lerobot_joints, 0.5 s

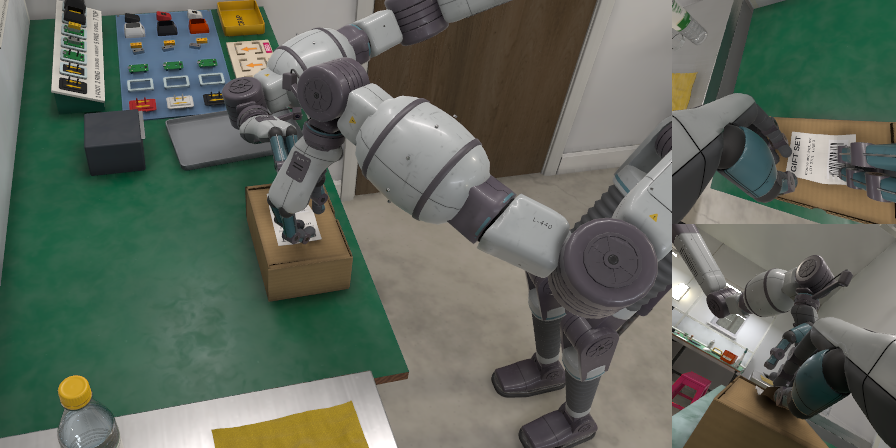R joints 70 31 -58 62 -27 71 80, 753 -37 915, -7 83 -56, -3 56 83, 0, tips 21 48 152, 30 64 154, 6 64 154. L joints 80 26 -59 92 48 -105 86, 745 58 933, -33 -24 -91, -74 -53 40, 22, tips 22 -36 153, 30 -79 155, 6 -79 154. Torso joints 493. Base. Camera 980 914 1731, -23 -70 -68, -96 26 6
{"right_j1.pos": 70.2, "right_j2.pos": 31.2, "right_j3.pos": -58.1, "right_j4.pos": 62.5, "right_j5.pos": -27.1, "right_j6.pos": 70.9, "right_j7.pos": 79.8, "right_grip.pos": 0, "right_thumb_x.pos": 21.1, "right_thumb_y.pos": 48.3, "right_thumb_z.pos": 152.1, "right_index_x.pos": 29.8, "right_index_y.pos": 64.3, "right_index_z.pos": 153.7, "right_middle_x.pos": 6.1, "right_middle_y.pos": 63.9, "right_middle_z.pos": 153.5, "left_j1.pos": 79.8, "left_j2.pos": 26.3, "left_j3.pos": -58.7, "left_j4.pos": 92.2, "left_j5.pos": 48.0, "left_j6.pos": -104.7, "left_j7.pos": 86.2, "left_grip.pos": 19, "left_thumb_x.pos": 21.5, "left_thumb_y.pos": -36.4, "left_thumb_z.pos": 153.4, "left_index_x.pos": 29.9, "left_index_y.pos": -79.1, "left_index_z.pos": 154.5, "left_middle_x.pos": 5.7, "left_middle_y.pos": -79.2, "left_middle_z.pos": 154.3, "t1.pos": 492.6, "forward.pos": 0.0, "left.pos": 0.0, "turn_left.pos": 0.0}

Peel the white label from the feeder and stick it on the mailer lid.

{"right_j1.pos": 70.2, "right_j2.pos": 31.3, "right_j3.pos": -58.1, "right_j4.pos": 62.5, "right_j5.pos": -27.1, "right_j6.pos": 71.0, "right_j7.pos": 79.8, "right_grip.pos": 0, "right_thumb_x.pos": 23.8, "right_thumb_y.pos": 54.7, "right_thumb_z.pos": 150.2, "right_index_x.pos": 29.4, "right_index_y.pos": 58.8, "right_index_z.pos": 151.7, "right_middle_x.pos": 6.4, "right_middle_y.pos": 62.3, "right_middle_z.pos": 151.7, "left_j1.pos": 79.8, "left_j2.pos": 26.4, "left_j3.pos": -58.7, "left_j4.pos": 92.2, "left_j5.pos": 48.0, "left_j6.pos": -104.7, "left_j7.pos": 86.2, "left_grip.pos": 19, "left_thumb_x.pos": 21.3, "left_thumb_y.pos": -36.9, "left_thumb_z.pos": 153.3, "left_index_x.pos": 29.9, "left_index_y.pos": -78.9, "left_index_z.pos": 154.7, "left_middle_x.pos": 5.7, "left_middle_y.pos": -79.5, "left_middle_z.pos": 154.0, "t1.pos": 492.6, "forward.pos": 0.0, "left.pos": 0.0, "turn_left.pos": 0.0}
